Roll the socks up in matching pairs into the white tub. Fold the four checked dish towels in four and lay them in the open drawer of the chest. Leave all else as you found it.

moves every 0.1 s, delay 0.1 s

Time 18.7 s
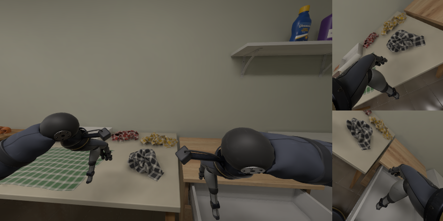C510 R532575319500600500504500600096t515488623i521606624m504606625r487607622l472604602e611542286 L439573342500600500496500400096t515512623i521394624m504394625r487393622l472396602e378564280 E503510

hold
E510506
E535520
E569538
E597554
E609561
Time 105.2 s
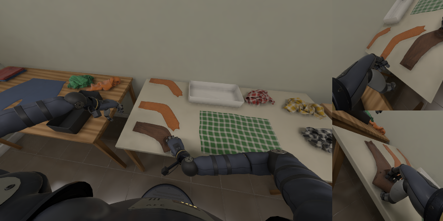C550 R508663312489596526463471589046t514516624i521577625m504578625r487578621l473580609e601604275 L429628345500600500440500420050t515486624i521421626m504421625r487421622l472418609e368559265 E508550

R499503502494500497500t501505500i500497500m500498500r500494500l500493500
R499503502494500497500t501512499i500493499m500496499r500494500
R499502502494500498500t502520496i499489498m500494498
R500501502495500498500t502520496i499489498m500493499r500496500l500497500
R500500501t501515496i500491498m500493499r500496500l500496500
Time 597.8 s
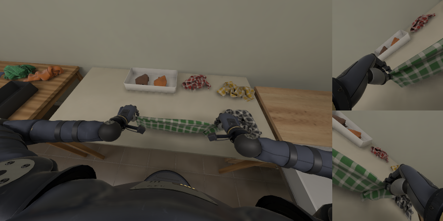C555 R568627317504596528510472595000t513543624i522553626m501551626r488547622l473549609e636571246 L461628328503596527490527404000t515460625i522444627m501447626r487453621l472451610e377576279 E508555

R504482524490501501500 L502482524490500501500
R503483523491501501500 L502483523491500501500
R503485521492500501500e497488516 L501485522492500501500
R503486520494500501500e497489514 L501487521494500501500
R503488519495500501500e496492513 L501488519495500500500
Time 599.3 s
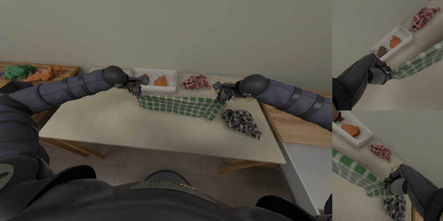C555 R571611342501600500511500599000t514543624i522553626m501551626r488547622l473549609e631560266 L463612353500600499490499401000t516460625i522443627m501447626r487453621l472451610e386568296 E508555

hold
hold
hold
hold
hold
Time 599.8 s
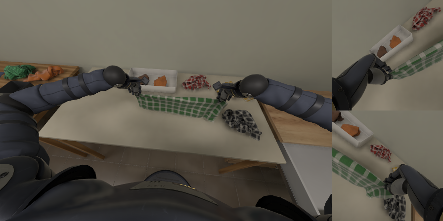C555 R571611342501600500511500599000t514543624i522553626m501551626r488547622l473549609e631560266 L463612353500600499490499401000t516460625i522443627m501447626r487453621l472451610e386568296 E508555

hold
hold
hold
hold
hold
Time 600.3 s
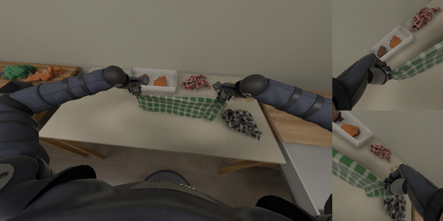C555 R571611342501600500511500599000t514543624i522553626m501551626r488547622l473549609e631560266 L463612353500600499490499401000t516460625i522443627m501447626r487453621l472451610e386568296 E508555

hold
hold
hold
hold
hold
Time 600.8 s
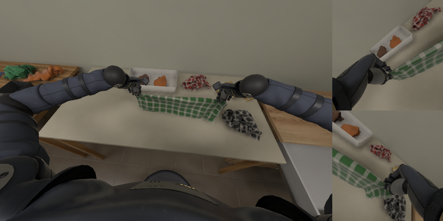C555 R571611342501600500511500599000t514543624i522553626m501551626r488547622l473549609e631560266 L463612353500600499490499401000t516460625i522443627m501447626r487453621l472451610e386568296 E508555

hold
hold
hold
hold
hold
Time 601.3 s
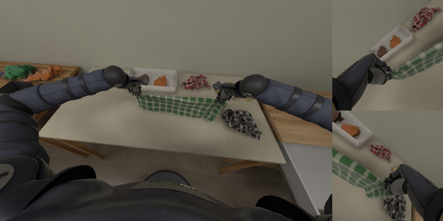C555 R571611342501600500511500599000t514543624i522553626m501551626r488547622l473549609e631560266 L463612353500600499490499401000t516460625i522443627m501447626r487453621l472451610e386568296 E508555

hold
hold
hold
R497501507 L496501507
R494503515 L494502515
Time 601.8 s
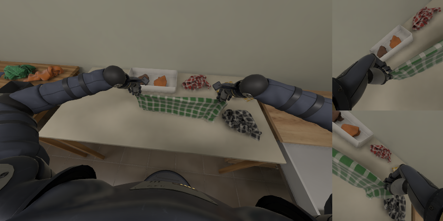C555 R571611342501600500511500599000t514543624i522553626m501551626r488547622l473549609e631560266 L463612353500600499490499401000t516460625i522443627m501447626r487453621l472451610e386568296 E508555

R493505518 L493504518
R492506516 L492505516
R493506514 L493505514e500497501
R494506512 L493506512
R494507511501500501500 L494507511
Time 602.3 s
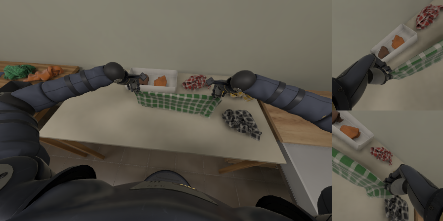C555 R567614351501600499511500599000t514543624i522553626m501551626r488547622l473549609e626562273 L459614362500600499490499401000t516460625i522443627m501447626r487453621l472451610e387567296 E508555

R494509509e494501508 L495509509
R496510507 L496510507
R498510504 L497510504
R498514499501500500500 L498513499502500500500
R499517495503500500500 L499516494503500500500
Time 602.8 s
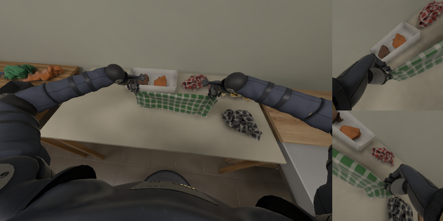C555 R564619354500600500511500599000t513543624i522553626m501551626r488547622l473549609e623564276 L457619366500600500490500401000t516460625i522443627m501447626r487453621l472451610e387568296 E508555

R499520490504500499500 L499519490504500500500
R499520488504500499500 L499521488504500500500
R499519486505500500500 L498520486505500500500
R499518484506500500500 L498518484506500499500
R498517481506500499500 L498516481506500499500
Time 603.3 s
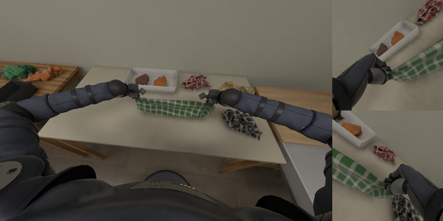C555 R564629349500600508510492599000t513543624i522553626m501551626r488547622l473549609e625570272 L456630360500600508490508401000t516460625i522443627m501447626r487453621l472451610e384573292 E508555

R497516478507500499500 L498515478507500499500
R498515477507501499500 L497515477507500499500
R498515476507500499500e504509486 L497516476507500499500
R498515476507500499500 L497515476507500499500
R498516477507500499500 L498515477507499499500
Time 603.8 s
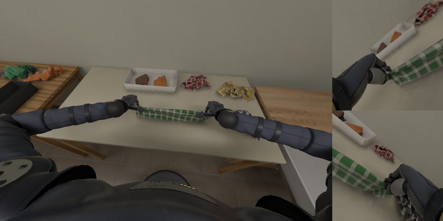C555 R562638338502598521510479597000t513543624i522553626m501551626r488547622l473549609e627576265 L455638349502598521490521403000t516460625i522443627m501447626r487453621l472451610e380577283 E508555

R497517478507500499500 L498516478507499500500
R498516478507500499500 L498516478507500500500e497506489
R498515479507500500500 L497516479507500499500
R498515479507500500500 L497515479507500499500
R498515480506500499500 L498514480506500500500
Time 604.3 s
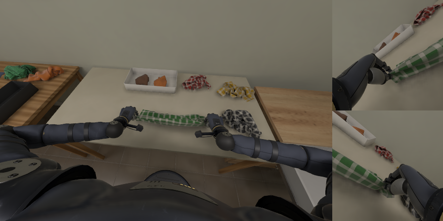C555 R561646326503594534510466593000t513543624i522553626m501551626r488547622l473549609e628584257 L454647337503594534491534406000t516460625i522443627m501447626r487453621l472451610e378581276 E508555

R498514481506500499500 L498513481506500500500
R497513482506500499500 L498513482506500499500
R498512482506500499500e498509493 L498512482506500499500
R498511482505500500500 L498511482505500499500
R498510483505500500500 L498510483505500499500
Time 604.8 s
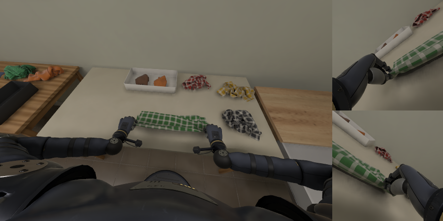C555 R560653316505589545509455589000t513543624i522553626m501551626r488547622l473549609e627590251 L453653328504590544491544411000t516460625i522443627m501447626r487453621l472451610e377585270 E508555

R498509484505500499500 L498509484505500500500
R499508485504500499500 L499509485504500500500
R499508486504500500500 L499508486504500500500
R499508487504501500500 L498508487504500500500e502505497
R499508487504500499500 L498507487504500500500e502505498
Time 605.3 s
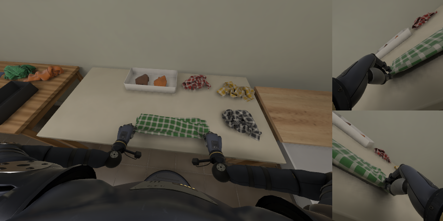C555 R559658308505585552509448585000t513543624i522553626m501551626r488547622l473549609e626594246 L453658319505586551491552415000t516460625i522443627m501447626r487453621l472451610e378589266 E508555

R498507488503500499500 L499506488504500499500
R499507488503500500500 L499507488503500499500
R499505489503500500500 L498506489503500500500
R499503493 L499503493
R499502497501500500500 L500501497
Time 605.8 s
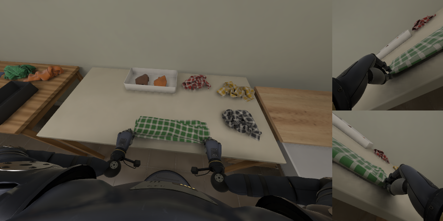C555 R558661302506582557509443582000t513543624i522553626m501551626r488547622l473549609e624598243 L452661314505582557491557418000t516460625i522443627m501446626r487453621l472451610e379592264 E508555

R500501500
hold
hold
Rt506534482i497478490m504490495r500502500l500502500 Lt504463481i497525489m504512494r500499500l500499500
R501499500t503516493i498490495m503497497r500507500l499505500 Lt501481491i498513494m503505496r500494500l498493501
Rt502498499i499502499m501504499r500508500l499510500 Lt500500498i499500498m502498498r500490501l499488501
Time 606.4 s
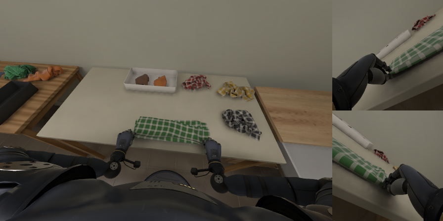C555 R558661302506582557509442581000t514543624i522553626m502552626r488547622l473549609e624598243 L452661313505582557491557418000t516460625i522443627m501446627r487453621l472451610e379592264 E508555

Rt501493500i499506499m500506499r500511500l500510500 Lt499505499i500498499m501496499r501492500l500491500
Rt501491500m500506499r500507500 Li500500498m501496499r500494500
Rt501492501i500504499m501504500 Lt499504500m501497500l501498499
Rt500497501i500501500 Lt499502500i500501499m501499500
Rt500498500i500502500m500502500r500503500l500503500 Lt500502500i500498500m500498500r500497500l500497499
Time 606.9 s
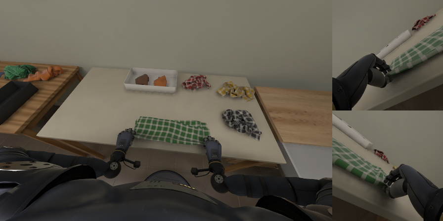C555 R559661302506582557509442581009t515535624i521559625m504559625r488559622l473560609e624598243 L452661313505582557491557418009t515465624i521442625m504441625r487442621l472440610e379592263 E508555

Rt500498500i500503500m500503500r500503500l500504500 L500499500t500502500i500496500m500497500r500496500l500496500
R500499500 Ll500497500
hold
Rt500498500i500502500m500502500r500502500l500502500 Lt500502500i500498500m500498500r500498500l500498500
Rt500496500i500503500m500504500r500504500l500504500 Lt500504500i500496500m500496500r500496500l500496500
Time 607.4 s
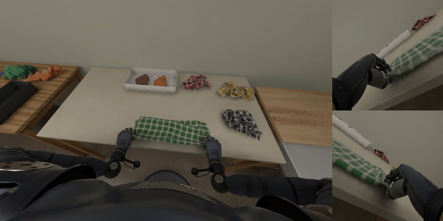C555 R559660302506582557509442581015t515532624i521562625m504562625r488562622l473564609e624598243 L452661313505582557491557418015t515468624i521438625m504438625r487438622l472436609e379592263 E508555

L500499500
R500499500 Lm500498500
hold
hold
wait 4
R499499491e500500500 L499499491
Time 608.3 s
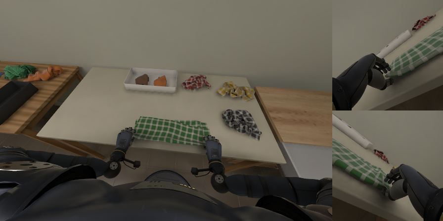C555 R559660302506582557509442581022t515528624i521565625m504566625r488566622l473568609e624598243 L452660313505582557491557418022t515471624i521434625m504435625r487434622l472432609e379592263 E508555

R498497483e501500497 L498497483
R498495481 L498495481
R498493483 L498493483
R498490487 L499490487
R499485490 L500486490
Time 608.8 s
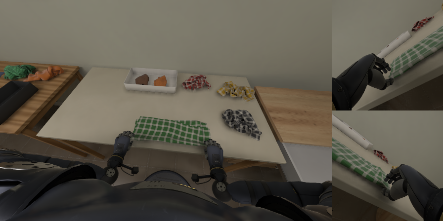C555 R558658295506582557509442581022t515528624i521565625m504566625r488566622l473568609e625597241 L451658306505582557491557418022t515471624i521434625m504435625r487434622l472432609e377591261 E508555

R499478493 L499478493
R499472494t500499500i500501500m500501500r500501500l500501500 L499472494t500501500m500499500r500499500l500499500
R500473497498497499500 L499472497500502500500
R502478500496493499500t500497500i500503500m500502500r500503500l500502500e514475499 L499476499500504500500t500503500i500498500m500497500r500497500l500498500
R505482504493488499500t500498500 L497478502500506499500m500498500r500498500l500498500
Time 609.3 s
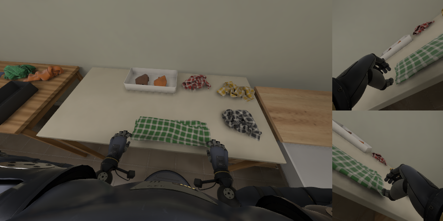C555 R557646291505582556507443582023t515528624i521565625m504566625r488566622l473569609e629593238 L451646302506582557490557418023t515472624i521434625m504434625r487433622l472431609e373584259 E508555

R508484507492485498500t500497500i500504500m500503500r500503500l500503500 L495480504500508499500t500504500i500496500m500497500r500497500l500497500
R511485509491485498500 L492481506500509500500
R514486511491485498500t500497500i500503500m500503500r500503500l500503500 L490482507501509500500t501503500i500497500m500497500r500497500l500497500
R516488513492486499500 L489484509501509499500
R517490515492487499500t500497500i500502500m500503500r500503500l500503500 L488487510500508499500t500503500i500498500m500497500r500497500l500497500
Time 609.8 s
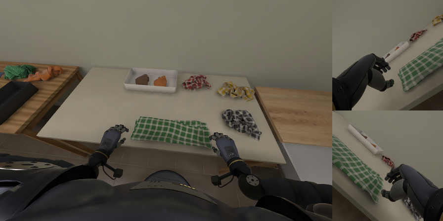C555 R562638295496590543483457589031t515524624i521570625m504570625r488570622l473572609e638571232 L448636304514582555479557421031t515476624i521430625m504430625r487430622l472428609e367567257 E508555

R517493516493487499500 L488489512500507500500t500502500
R517494516494488499500t500497500i500502500m500502500r500502500l500502500 L489492512500506500500t500502500i500498500m500498500r500498500l500498500
R517495516494490499500 L489494512500506500500
R516496516494491499500i500502500m500502500r500502500l500502500 L489495512500506500500t500502500i500498500m500498500r500498500l500498500
R515498515495492499500 L490496512500505500500
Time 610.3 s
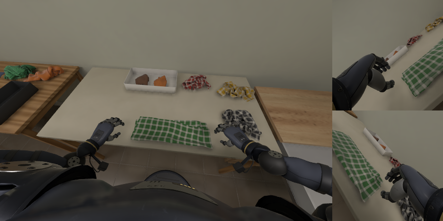C555 R571635302490595529462469587038t515521624i521573625m504573625r487574622l473575609e641557224 L442630310522582553469557424037t515479624i521427625m504427625r487426622l472425609e365551254 E508555

R513499514496493500500 L491498511500504500500m500499500
R508499509498495500500 L494499507
R503499503499498500500
hold
hold
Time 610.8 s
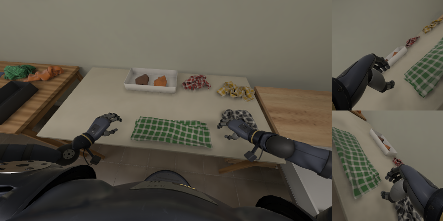C555 R576634308488597523453474584040t514520624i521574625m504575625r487575622l473577609e641556224 L438629315525582551464557426040t515480624i521426625m504425625r487425622l472423609e365547252 E508555

R498501504499497499500
R496501509499493498500
R494501512498491498500
R494502513498490498500
R493502513498489498500
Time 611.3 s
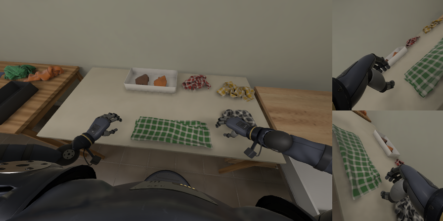C555 R574634311488597520446477581040t514520624i521574625m504575625r487575622l473577609e641557229 L438629315525582552465557426040t515480624i521426625m504425625r487425622l472423609e365547252 E508555

R493503514497488498500
R492505516497486497500
R491507517497485497500e494493538
R491508517497484496500
R491508518497484496500
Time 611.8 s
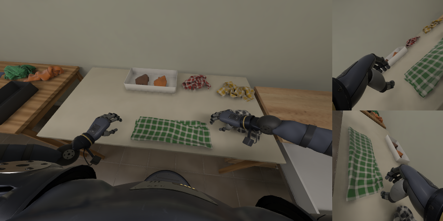C555 R570637319489599512427484566040t514520624i521574625m504575625r487575622l473577609e639555245 L438629315525582552465557426040t515480624i521426625m504425625r487425622l472423609e365547252 E508555

R490509517496483497500
R490511517497483497500
R490512516498484497500
R490513515498485497500
R491515513499486497500
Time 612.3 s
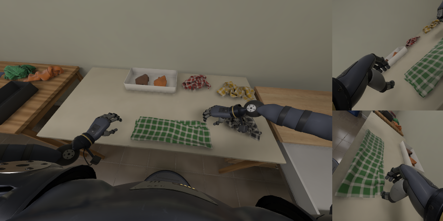C555 R565642328493600503409492541040t514520624i521574625m504575625r487575622l473577609e633559262 L438629315525582552465557426040t515480624i521426625m504425625r487425622l472423609e365547252 E508555

R492516512500487497500e485509524
R493516510500488497500
R494515509500489497500
R495514508499491497500
R496513507499492498500
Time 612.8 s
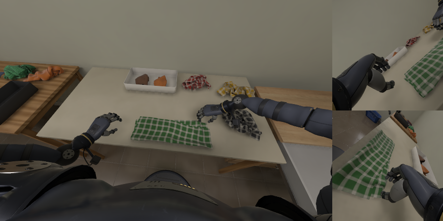C555 R561650334498600501402498518040t514520624i521574625m504575625r487575622l473577609e625565275 L438629315525582552465557426040t515480624i521426625m504425625r487425622l472423609e365546252 E508555

R497508504500495499500
hold
hold
hold
hold
